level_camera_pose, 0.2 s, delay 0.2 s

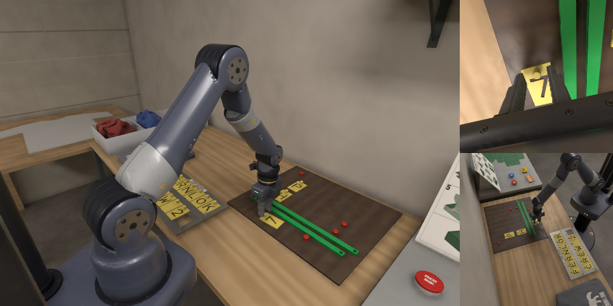R 117 586 718, -1 100 0, 69 1 73, 32. Base. Camera 625, -1 45 89, 100 1 0
R529646430499600500569501573032 B500500500

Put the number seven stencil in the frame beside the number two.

R529649430
